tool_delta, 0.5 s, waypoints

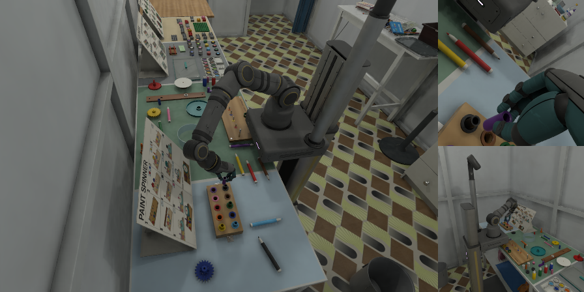R 59 742 505, 0 100 0, 99 0 13, 8, tips 13 28 104, 20 49 105, 5 48 105. Base. Camera 858, 4 74 67, 100 -5 0

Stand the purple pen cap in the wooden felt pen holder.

R506460520500500506492t500505498i499497499m500496498 B500500500
